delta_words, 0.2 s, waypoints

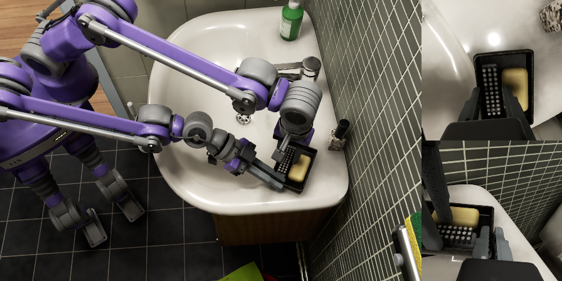R 107 898 357, 79 50 -36, -42 0 -91, 7. L 134 885 419, 0 100 0, 91 0 -42, 29. Camera 1774, -6 88 47, 100 6 0

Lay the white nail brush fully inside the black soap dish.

R right 0 open 11 L right 0 tipaway 0 open 1
